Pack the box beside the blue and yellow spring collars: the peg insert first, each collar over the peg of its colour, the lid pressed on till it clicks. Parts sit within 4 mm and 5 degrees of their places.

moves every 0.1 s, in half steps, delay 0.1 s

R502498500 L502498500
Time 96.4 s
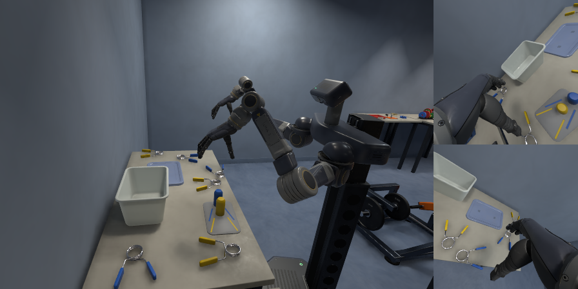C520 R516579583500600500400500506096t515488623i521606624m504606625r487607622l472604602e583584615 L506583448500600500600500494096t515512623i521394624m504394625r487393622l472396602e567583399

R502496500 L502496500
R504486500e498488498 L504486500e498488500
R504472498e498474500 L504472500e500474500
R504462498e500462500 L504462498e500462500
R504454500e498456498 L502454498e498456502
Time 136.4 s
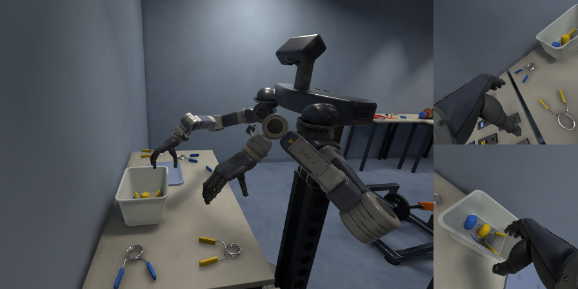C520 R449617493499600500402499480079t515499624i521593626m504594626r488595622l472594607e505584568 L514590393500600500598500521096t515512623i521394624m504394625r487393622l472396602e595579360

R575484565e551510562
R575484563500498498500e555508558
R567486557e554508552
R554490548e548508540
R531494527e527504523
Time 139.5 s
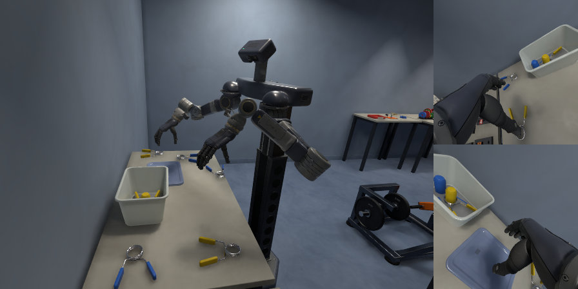C520 R435612556500600500409500459079t515499624i521593626m504594626r488595622l472594607e472586638 L503590449500600500591500541096t515512623i521394624m504394625r487393622l472396602e590579431

B507452519
B505459517
R506498498 B504466514
B503474510
B502483506
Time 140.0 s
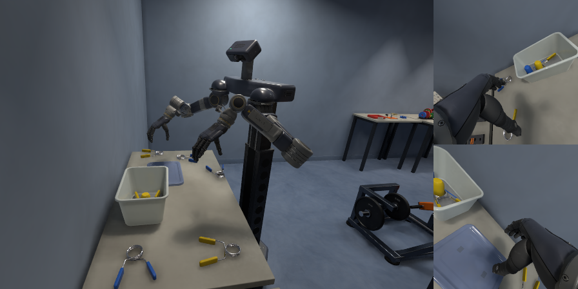C520 R423612567500600500412500453079t515499624i521593626m504594626r488595622l472594607e453586653 L497590465500600500588500547096t515512623i521394624m504394625r487393622l472396602e585579454

B501493503
hold
hold
hold
hold
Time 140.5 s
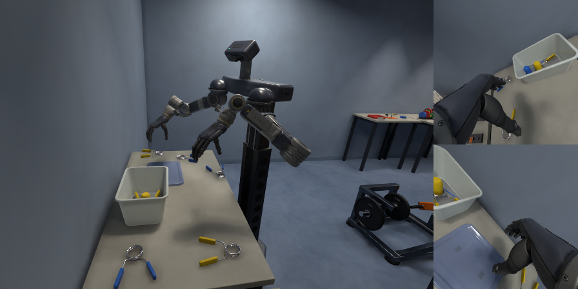C520 R422612568500600500412500452079t515499624i521593626m504594626r488595622l472594607e449586656 L497590466500600500588500548096t515512623i521394624m504394625r487393622l472396602e584579458

hold
hold
hold
hold
R497510524500488500500
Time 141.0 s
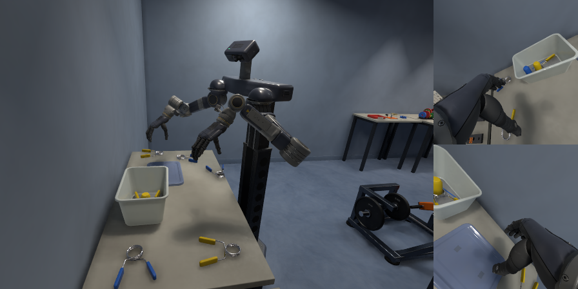C520 R421612568500600500412500452079t515499624i521593626m504594626r488595622l472594607e449586656 L496590467500600500588500548096t515512623i521394624m504394625r487393622l472396602e584579458

R490524552500476500500
R487532569500468500500
R485536577498464500500e581508568
R485538577498464500500
R483538577500464500500
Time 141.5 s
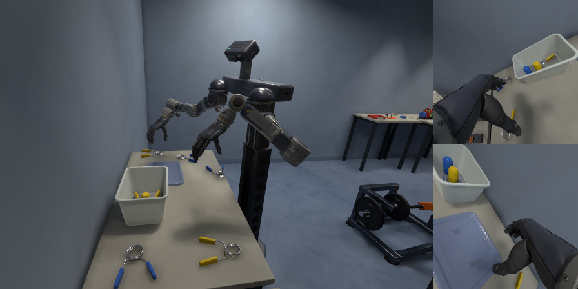C520 R417621586500600500430500429079t515499624i521593626m504594626r488595622l472594607e469589673 L497590467500600500588500548096t515512623i521394624m504394625r487393622l472396602e584579458

R483538575500462500500
R485538575500462502500
R485536577500462502500
R486536579500462500500
R483538577502462500500
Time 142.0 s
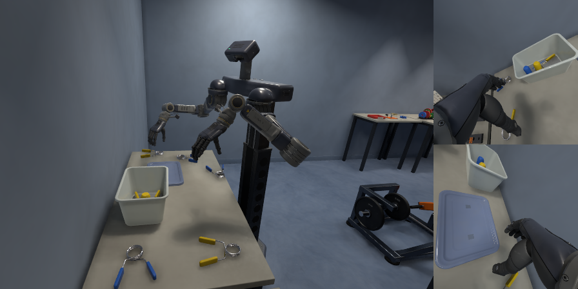C520 R413632607500600499459499409079t515499624i521593626m504594626r488595622l472594607e482591679 L497590467500600500588500548096t515512623i521394624m504394625r487393622l472396602e584579458

R483538575502462502500e498498500
R485538575500462502500e490494498
R485538577500462500500
R485540577502462500500
R483542575502462500500
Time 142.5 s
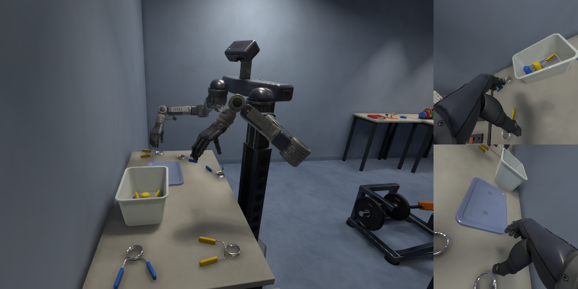C520 R408643628500600500494500400079t515499624i521593626m504594626r488595622l472594607e479590677 L497590467500600500588500548096t515512623i521394624m504394625r487393622l472396602e584579458

R483546571500464500500
R487548567500468502500
R490548550502476502500e465494484
R495542532502484502500
R499524516502492500500
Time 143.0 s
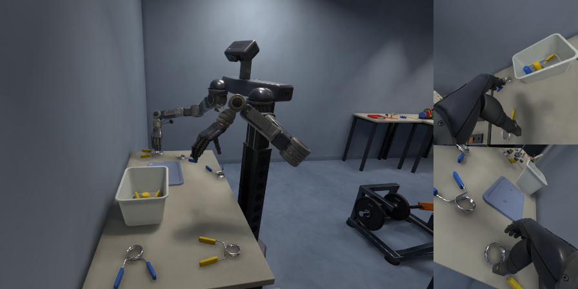C520 R404656644500600499520499402079t515499624i521593626m504594626r488595622l472594607e469590673 L496590467500600500588500548096t515512623i521394624m504394625r487393622l472396602e584579458

hold
hold
R502498500500500502500
hold
hold
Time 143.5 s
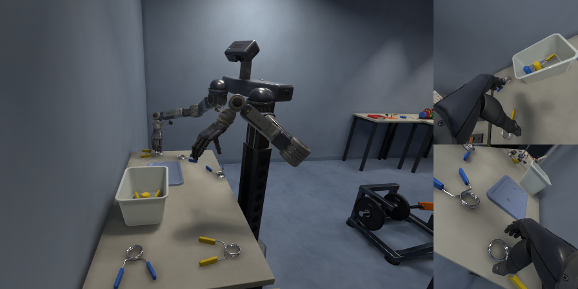C520 R404658644500600500521500402079t515499624i521593626m504594626r488595622l472594607e468590672 L496590467500600500588500548096t515512623i521394624m504394625r487393622l472396602e584579458

hold
hold
hold
R502500500
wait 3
R502518498t500505500i500497500m500495500r500496500l500495502
R502538498
R502540500t500505500l500495501
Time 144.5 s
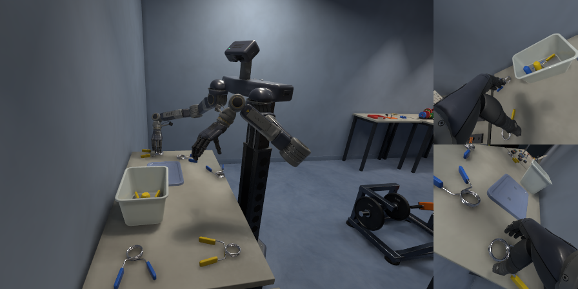C520 R404662644500600500521500402073t515503624i521591626m504590626r488592622l472591609e468592671 L497590467500600500588500548096t515512623i521394624m504394625r487393622l472396602e584579458

R502532500t500505500i500497500m500495500r500496500l500495500
R502516500t500505500m500495500l500496500
Rt500505500m500495500r500496500l500495500
R502498500t500504500i500497500m500495500r500496500l500494500
Rt500504500m500495500r500496500
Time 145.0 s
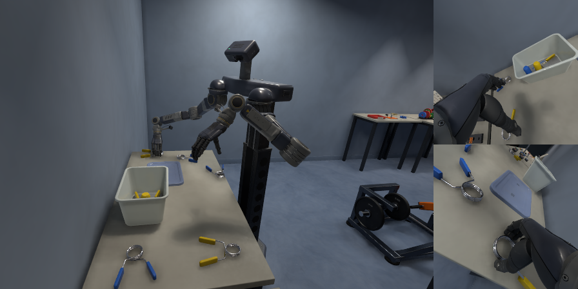C520 R404667644500600500521500402062t515509624i521588626m504584626r488587622l472583609e467594669 L496590467500600500588500548096t515512623i521394624m504394625r487393622l472396602e584579458

Rt500504500i500497500m500495500r500496500l500495500
Rt500504500i500497500m500494500r500495500l500495500
Rt500499500m500499499r500495500l500495500
Ri500497499r500495500l500495500
Ri500496499r500495500l500495500
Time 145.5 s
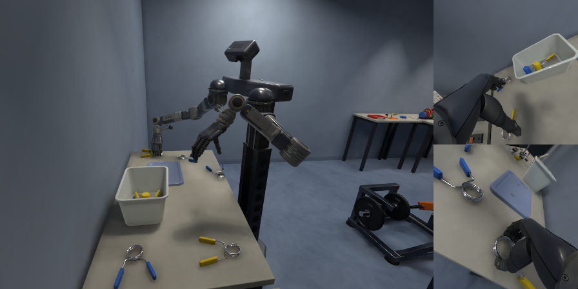C520 R404667644500600500521500402056t515510624i521584626m504580626r488580622l472575609e467594669 L497590467500600500588500548096t515512623i521394624m504394625r487393622l472396602e584579458

Ri500495500r500494500l500495500
Ri500495500r500494500l500495500
Ri500495500r500494499l500495500
Rt500501500i501500500r500497500l500498500
Rt501516499i500494500m500497500r500502500l500508500
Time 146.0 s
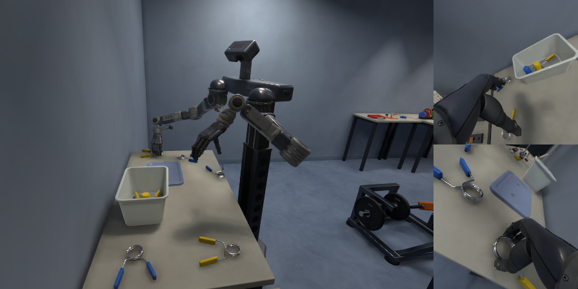C520 R404667644500600500521500402055t515509624i521578625m504580625r488571622l472567609e467594669 L497590467500600500588500548096t515512623i521394624m504394625r487393622l472396602e584579458

Rt502530495i500488498m500493499
Rt503539490i499480496m500490498
Rt502536491
Rt502537490i499476494m501485497r500497500l500498500
Rr500496499
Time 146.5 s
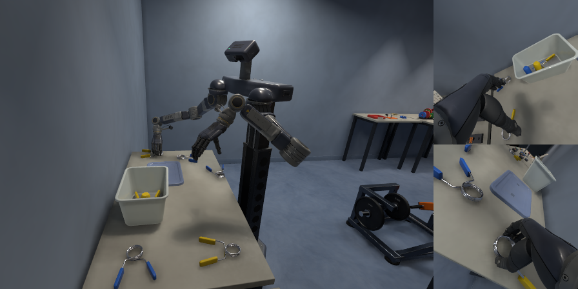C520 R404667644500600500521500402049t516515624i521578626m503580625r488574622l472576609e467594669 L496590467500600500588500548096t515512623i521394624m504394625r487393622l472396602e584579458

R502494500r500494498
R502476500i499477495r500494499
R502456498500502500500e505480516
R499444480500514500500
R496442462500526500500
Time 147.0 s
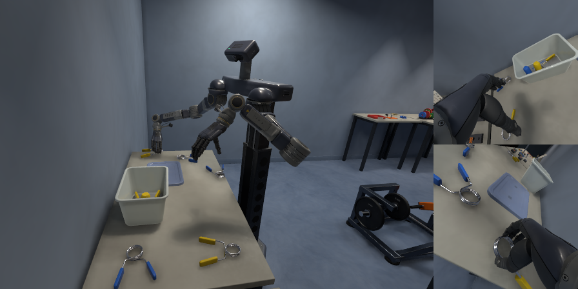C520 R404660643500600500519500402049t516514625i522577625m504578626r487571622l472573609e468591671 L496590467500600500588500548096t515512623i521394624m504394625r487393622l472396602e584579458

R496452450500532502500t501538489r501497499
R494464446500536502500
R493470442498538502500e522506509
R491474444498538502500e518504509
R493476444500536502500t500538489r501495499
